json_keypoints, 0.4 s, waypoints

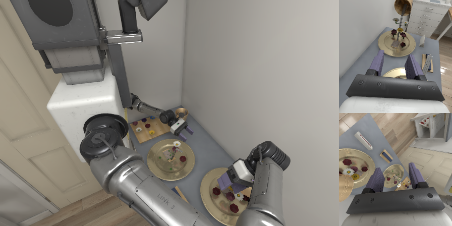R 414 -333 410, -58 2 -82, -81 11 58, 60. L 403 52 246, 55 -78 -29, -84 -53 -13, 53. Base. Camera 151 -542 975, 17 73 -66, 97 -23 0
{"right": {"points": [483.1, -334.9, 507.5, 446.3, -336.8, 386.4, 381.3, -328.2, 432.7]}, "left": {"points": [337.8, 146.3, 280.9, 373.0, 32.7, 241.2, 433.6, 71.5, 250.3]}, "base": [0.0, 0.0, 0.000]}

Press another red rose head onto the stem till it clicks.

{"right": {"points": [482.8, -334.6, 507.2, 445.9, -336.4, 386.1, 380.9, -327.9, 432.4]}, "left": {"points": [257.8, 236.0, 234.1, 339.3, 154.5, 184.8, 377.5, 212.7, 205.3]}, "base": [0.1, 0.0, 0.000]}
